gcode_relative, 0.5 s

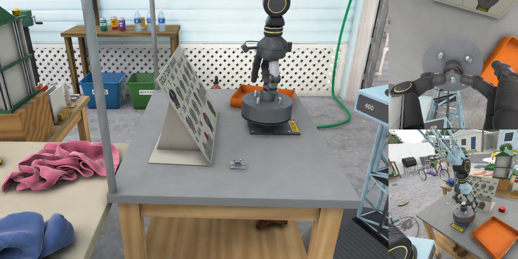R 457 -243 158, -1 -2 -100, -35 -94 2, 26, tips 0 -26 157, 30 95 176, 0 23 160, -30 95 176. Base. Camera 1135 708 555, -35 -83 -44, -92 39 -1

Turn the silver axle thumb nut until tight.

G91 G1 X-0.4 Y-0.1 Z-0.2 A-0.3 B-1.1 C-44.4 S11.4
